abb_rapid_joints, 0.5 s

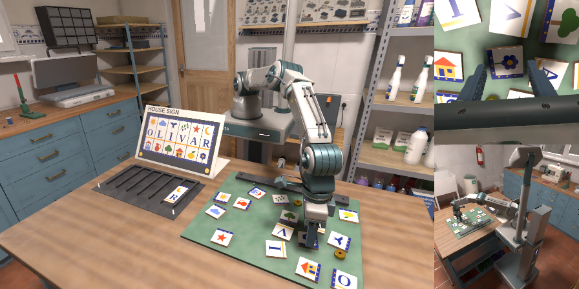R joints -42 71 -17 48 18 63 106, 628 406 40, 0 1 -100, -98 -20 0, 56. Torso joints 603. Base. Camera 1148 423 531, -79 -44 -43, -47 88 -3
MoveAbsJ [-42.0,71.4,-16.8,47.6,18.2,62.7,106.5], vmax, fine, tool0;
g_MoveTo 55.7;
Set_torso [603.1];
Set_base [0.0,0.0,0.0];

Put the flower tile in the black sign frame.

MoveAbsJ [-41.7,73.3,-16.7,46.6,18.3,61.8,106.5], vmax, fine, tool0;
Set_base [0.2,0.0,0.0];
